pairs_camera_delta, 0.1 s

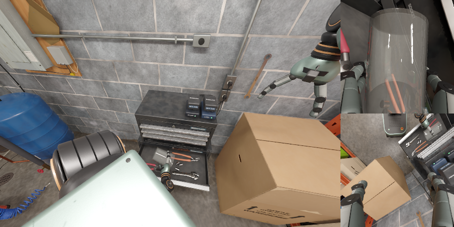R 404 -39 398, 0 74 68, -69 -49 53, 126, tips 0 -75 146, 12 74 147, -12 74 147. L -42 343 878, -8 -38 92, 45 -84 -30, 106, tips 0 60 146, 12 -62 147, -12 -63 148. Camera 1583, 0 -73 -68

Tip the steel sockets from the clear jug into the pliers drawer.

R: position x=+0 y=+0 z=+0 | L: position x=+2 y=-1 z=-1 rotation rx=-0.1 ry=-0.7 rz=+1.4 grip=-15 thumb thumb_x=+0 thumb_y=-19 thumb_z=+2 index index_x=+0 index_y=+20 index_z=+2 middle middle_x=+0 middle_y=+12 middle_z=+2
